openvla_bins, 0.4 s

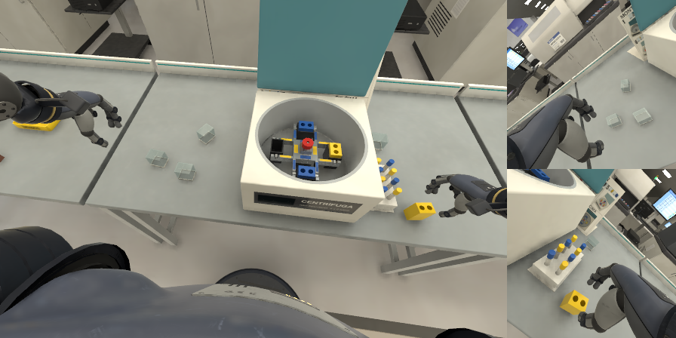R 506 89 590, 0 53 85, 1 -85 53, 52, tips 15 13 124, 24 80 125, 6 80 125, -10 40 66, -21 39 60. L -342 -87 509, 0 52 85, -6 85 -52, 44, tips 15 -17 124, 24 -76 126, 7 -76 125, -10 -40 66, -21 -39 59. Base. Camera 665, 0 -53 -85

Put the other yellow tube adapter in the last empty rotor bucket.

128 141 154 130 125 123 139 128 128 128 128 128 128 128 128 128 128 128 128 128 128 128 128 128 128 128 128 128 115 128 128 128 128 128 128 128 128 128 128 128 128 128 128 128 128 128 128
